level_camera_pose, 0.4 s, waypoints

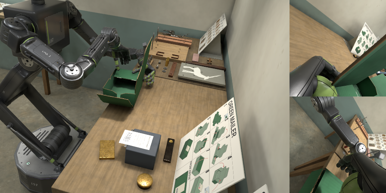R -77 571 1194, 24 97 -9, 22 4 97, 74, tips 15 2 125, 21 91 126, 4 92 125, -12 92 122, -28 93 108. L 55 619 1155, -41 22 -88, -91 -15 39, 53, tips 28 15 122, 21 -54 126, 5 -53 126, -12 -76 122, -27 -89 109. Base. Camera 1507, 5 54 84, 99 -10 0
R481643548524597491522504597074t500500500i500500500m500500500r500500500l500500500 L514655539459522412409485539053t500500500i500500500m500500500r500500500l500500500 B500500500

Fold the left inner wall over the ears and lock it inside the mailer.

R482654548524597492521503598074i501499500m500499500l500501500 L513656538459523412409486539049t487498501m500503499r500499500
